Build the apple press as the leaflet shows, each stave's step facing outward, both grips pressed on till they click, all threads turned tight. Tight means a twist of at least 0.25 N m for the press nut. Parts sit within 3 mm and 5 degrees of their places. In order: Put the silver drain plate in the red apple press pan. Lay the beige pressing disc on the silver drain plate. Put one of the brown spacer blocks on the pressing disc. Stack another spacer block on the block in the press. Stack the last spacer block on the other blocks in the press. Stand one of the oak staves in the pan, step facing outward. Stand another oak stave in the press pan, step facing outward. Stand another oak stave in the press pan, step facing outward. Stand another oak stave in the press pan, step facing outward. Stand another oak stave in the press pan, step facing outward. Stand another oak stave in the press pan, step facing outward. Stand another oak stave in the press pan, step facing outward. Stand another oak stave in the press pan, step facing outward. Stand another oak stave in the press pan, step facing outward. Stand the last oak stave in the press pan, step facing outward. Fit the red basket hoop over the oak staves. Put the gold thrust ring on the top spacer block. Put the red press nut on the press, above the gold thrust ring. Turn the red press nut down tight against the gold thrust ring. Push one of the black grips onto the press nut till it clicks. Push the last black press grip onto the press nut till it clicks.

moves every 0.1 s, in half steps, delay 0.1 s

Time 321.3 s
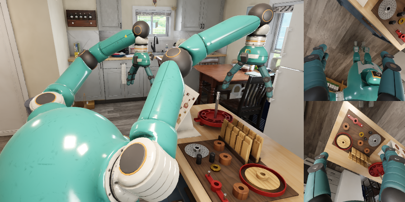C521 R587550415500600500424500565126t500425646i512574647m488574647e523526397 L493562462500600500575500434126t500575645i512426647m488426647e429538481

R483510459t500512500i500488500m500488500e458484501 L465502509500486500500e449480497
R468514433t500511500i500489500m500489500e437472495 L438502516500474500500e414470494
R459520412499502498500t500509499i500490499m500490499e429462487 L416504518499466498500e393468488
R456526401t500507500i500489500m500489500e433470488 L405506520499462498500e385474482
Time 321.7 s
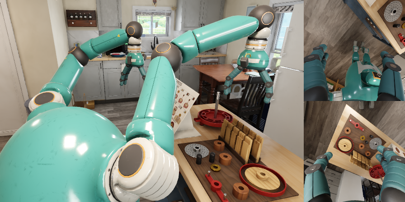C521 R583553404501600501424500565108t500437646i512562647m488562647e515522397 L483563465500600500584500446126t500575645i512426647m488426647e419534480

R455526399t500506500i500489500m500489500e444482490 L406504521500462500500e394490483
R457528398498502501500t500506500i500488500m500488500e458498499 L409504523500462500500e404504482
R458528402t500507500i500489500m500489500 L411508522500462500500
R458524400t500507500i500489500m500489500 L408506521500462500500
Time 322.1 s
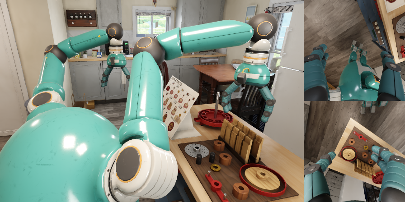C521 R573559382501600501425500566086t500445646i512548647m488548647e503518395 L463565470501600500596499472126t500575645i512426647m488426647e395531476

R455524399t500508500i500488500m500488500 L412506520498464501500
R458526400t500509500i500488500m500488500 L431504515499472503500
R460526399498502501500t500509500i500495500m500495500e498492494 L455502510501482502500
R462526401t500509500i500496500m500496500e517502501 L479500507501492502500
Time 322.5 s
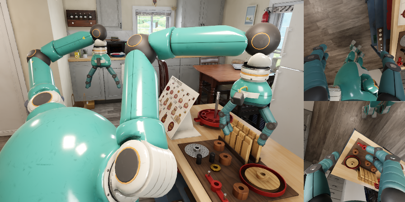C521 R563565360501600501425500566063t500455646i512534647m488534647e497516393 L446566474500600500600500496126t500575645i512426647m488426647e378536471

R460526399t500510500e526502502
R458528400498502501500t500503499i500495499m500495499e535498499 L500500500500500500500
R460522399t500512498i500488498m500488498e542484487
R459528398t500502500i500498500m500498500e553480481
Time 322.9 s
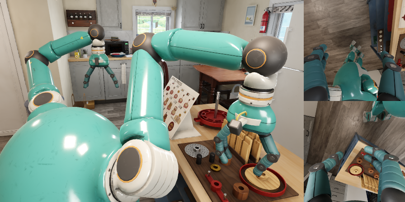C521 R554571339501600501426500567050t500464645i512531646m488531646e502515393 L444566474501600500600499498126t500575645i512426647m488426647e375537470

R459528398t500512498i500494499m500494499e563476474
R460526399498502501500t500499501i500506501m500506501e564466459
R460526399e571464446
R459526398497502499500e584468433
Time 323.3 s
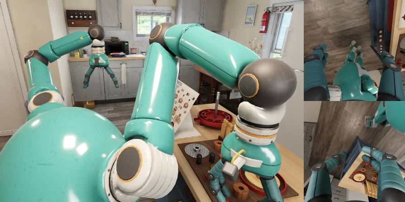C521 R545577317500600501426499568040t500471645i512528646m488528646e514509386 L444566474500600500600500498126t500575645i512426647m488426647e375537470

R458526396t500498500e586468420 L500500500
R458526396e587472405
R458528396496502501500e597488396
R458526396e598500385
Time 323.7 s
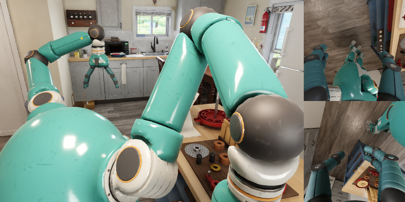C521 R536583295501600501427500568047t500468645i512531647m488531647e532501368 L444566474500600500600500498126t500575645i512426647m488426647e375537470

R458526396498502501500e590508373
R458526396498502501500e580520368
R457526396e568532365
R457526398e558546364
